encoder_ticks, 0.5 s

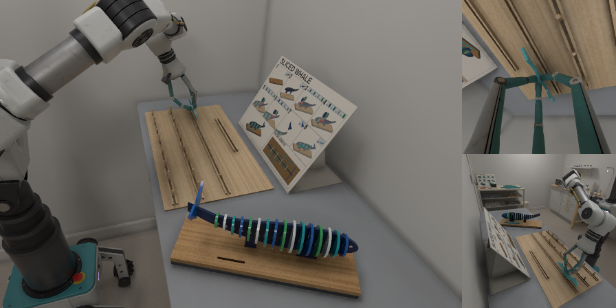R joints 131 -12 -118 72 -71 65 138, 600 231 910, 40 0 -92, -46 86 -20, 1, tips 0 -7 198, 9 4 199, -4 1 198. Torso joints 226. Base. Camera 386 -779 1429, 29 76 -59, 95 -32 5
3542,1911,701,2866,1235,2786,3613,1,0,-7,198,9,4,199,-4,1,198,226,0,0,2048

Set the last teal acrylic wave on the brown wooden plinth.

3633,2005,780,2877,1295,2888,3508,0,0,-2,196,-2,-2,195,6,-3,194,226,0,0,2048
